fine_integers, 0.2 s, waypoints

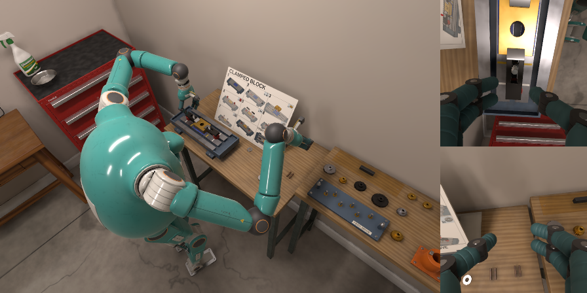R 583 -278 231, 69 8 -72, 12 -99 0, 41, tips 0 -30 145, 12 29 146, -12 29 147. L 359 260 149, 0 3 -100, -98 -19 -1, 37, tips 0 28 145, 12 -26 146, -12 -27 146. Base. Camera 5 -710 1066, 28 56 -78, 82 -56 -11
58276,-27795,23055,-28646,-1675,-11602,4144,0,-2966,14547,1152,2870,14616,-1151,2907,14700,35869,26035,14915,-24086,19784,307,3743,0,2793,14542,1151,-2629,14613,-1151,-2693,14644,0,0,0

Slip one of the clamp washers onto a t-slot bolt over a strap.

58294,-27788,23085,-28646,-1675,-11600,4203,0,-3057,14541,1151,2881,14610,-1151,2897,14706,35851,26005,15365,-24090,19800,330,3769,0,2733,14535,1152,-2640,14607,-1152,-2641,14632,-6,-10,0
